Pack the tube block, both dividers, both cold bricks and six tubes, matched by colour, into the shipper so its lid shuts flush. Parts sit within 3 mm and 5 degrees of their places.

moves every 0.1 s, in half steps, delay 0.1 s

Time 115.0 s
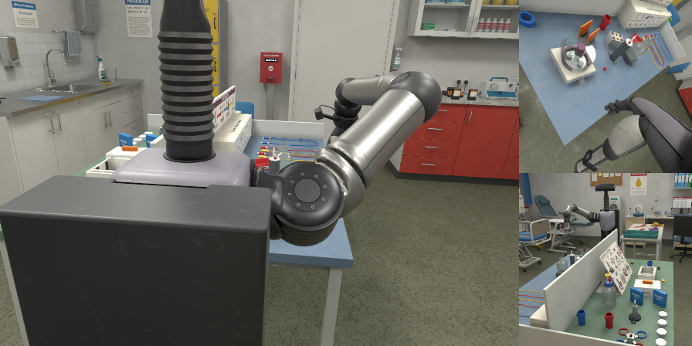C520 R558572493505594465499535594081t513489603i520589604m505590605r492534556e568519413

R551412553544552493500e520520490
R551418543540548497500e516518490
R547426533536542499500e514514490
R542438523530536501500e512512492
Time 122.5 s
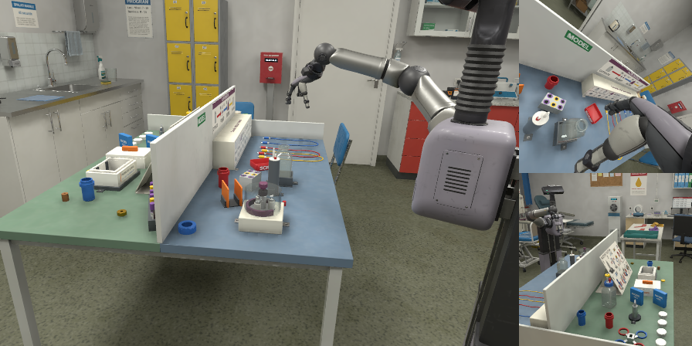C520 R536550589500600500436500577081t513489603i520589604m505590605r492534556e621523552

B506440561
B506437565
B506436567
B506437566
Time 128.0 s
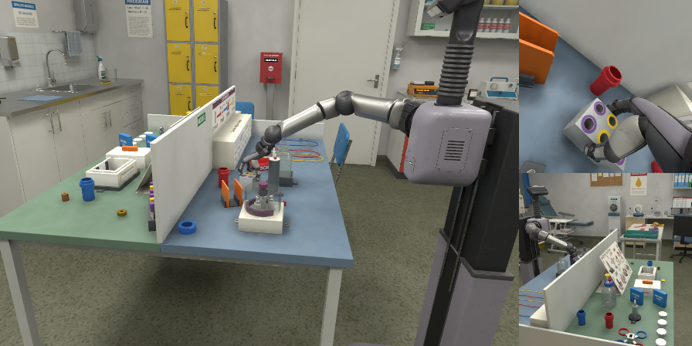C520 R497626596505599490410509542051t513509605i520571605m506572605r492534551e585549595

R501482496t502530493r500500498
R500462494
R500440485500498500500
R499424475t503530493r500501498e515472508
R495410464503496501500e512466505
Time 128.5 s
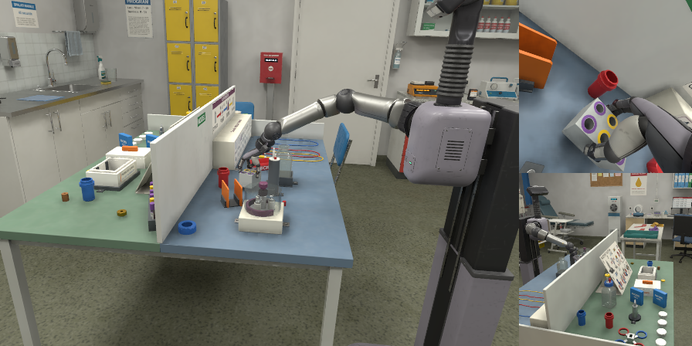C520 R497621595505599490410509542051t513509604i520572605m505572605r492534549e585547596

R492398454503494501500e509464501
R490390447501492504500
R490386442501492504500r500501499
R490386440501492504500
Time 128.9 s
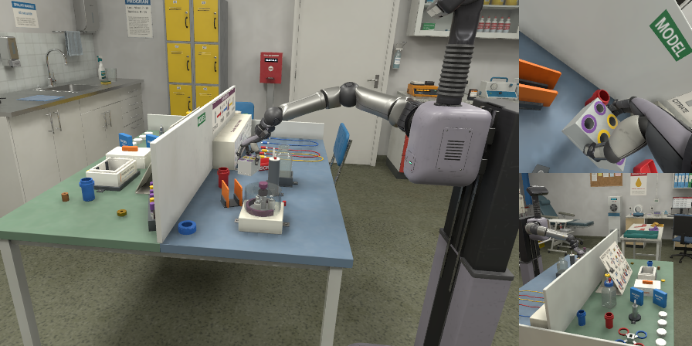C520 R495605588504599491408507539051t513509604i520572605m505572605r492535548e587540596

R490386440501492502500
R490386440501492502500
R489386438501492504500e492462480
R489386438501492504500
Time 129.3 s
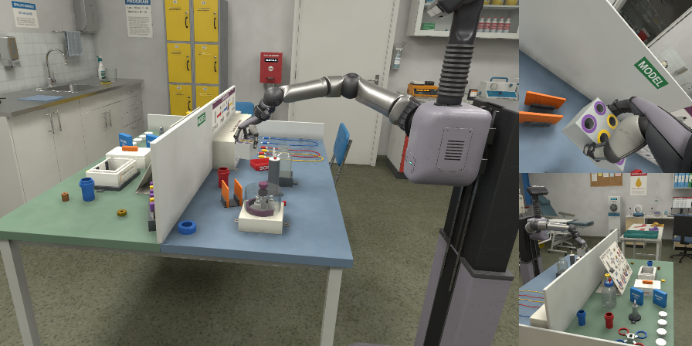C520 R493583577503600492406505534051t513509604i520572605m505572605r492536547e586530593

R491388438501492504500
R491386438501492504500
R490388440501492504500
R490394442e483464459
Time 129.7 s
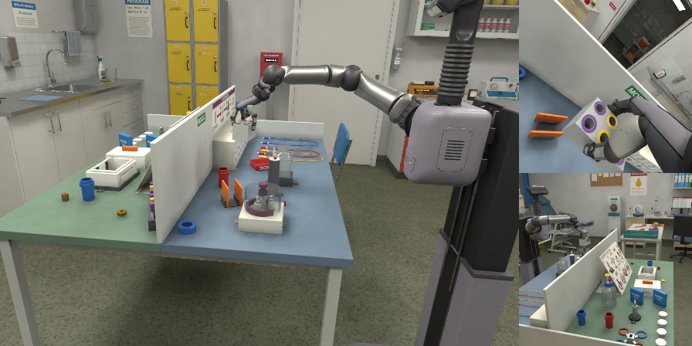C520 R491566568501600492405503530051t513509604i520572605m505572605r492536547e585525589

R492402448501494502500e479470459
R494418456
R495434464
R497458476
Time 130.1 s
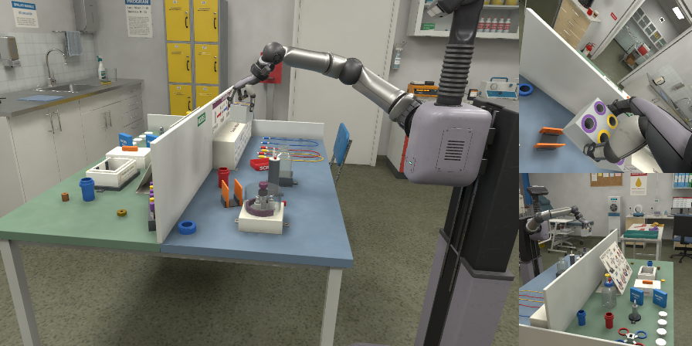C520 R489548558500600493404502527051t513509604i520572605m505572605r492536547e581518580

hold
hold
hold
hold
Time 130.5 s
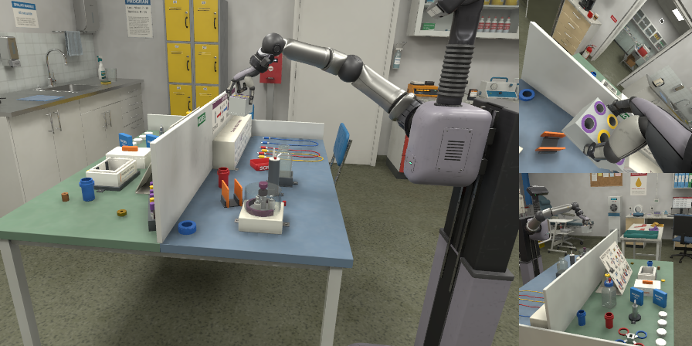C520 R488544556500600493404502527051t513509604i520572605m505572605r492536547e581517578

B500501499
R503498497 B500506495
B500516486
B500527476
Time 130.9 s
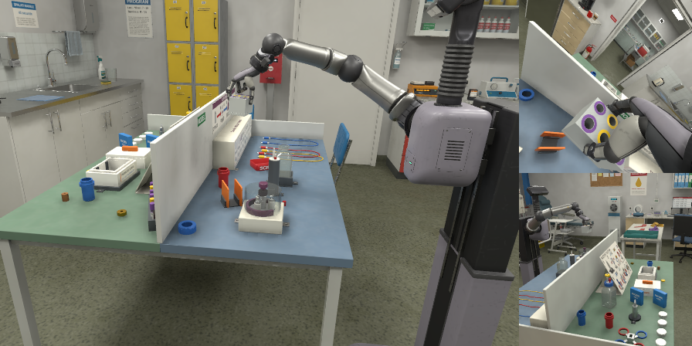C520 R489544557500600492404502528051t513509604i520572605m505572605r492536547e582517577

B500538466
B501548458
B501556451
B502561446
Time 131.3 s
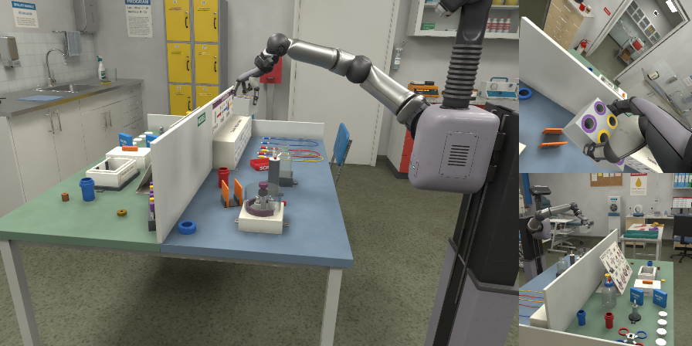C520 R493544556499600493407502536051t513509604i520572605m505572605r492536547e587517568

B502565442
B503567440
B502567441
B502564443
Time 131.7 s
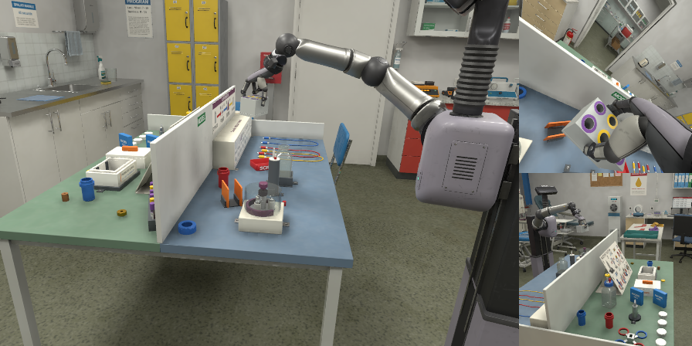C520 R501544552498600493415502553050t513509604i520572605m505572605r492536547e596517544

B502560446
B502554451
B501546459
B500537467
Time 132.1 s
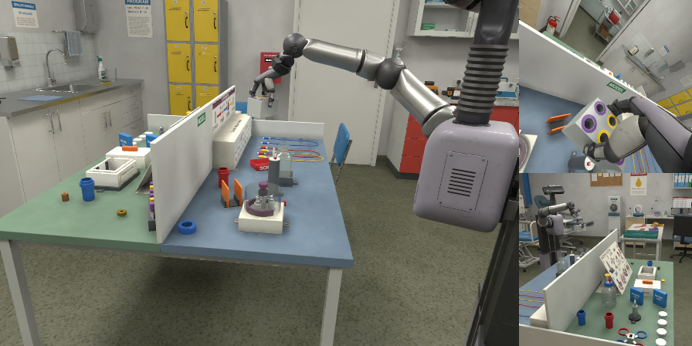C520 R507544549497600494425502566050t513509604i520572605m505572605r492536547e600517527

B500527476
B500515486
B500507494
B502509492
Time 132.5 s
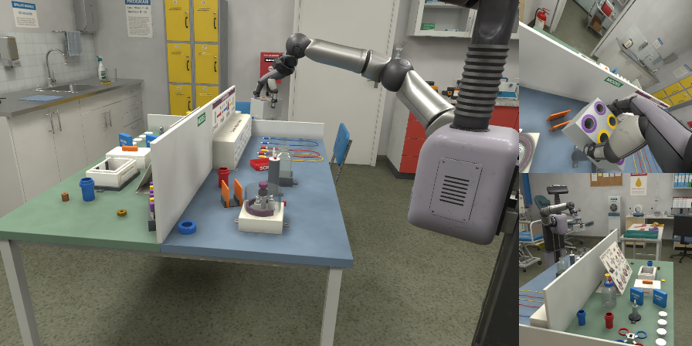C520 R509544547496600494429502570050t513509604i520572605m505572605r492536547e600517521

B504521482
B507535470
B510546461
B512554454
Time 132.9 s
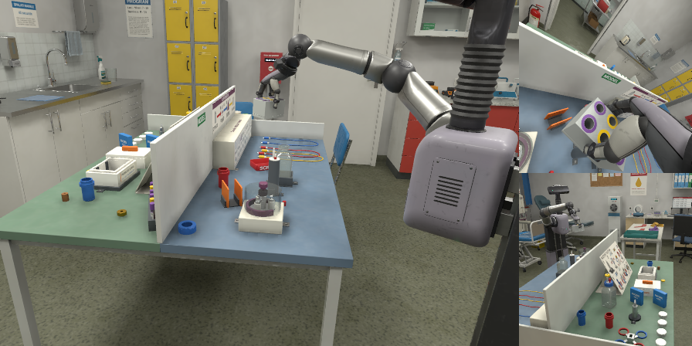C520 R510544547496600494434502575050t513509604i520572605m505572605r492536547e598517513

B513560449
B514562447
B514561448
B513557451
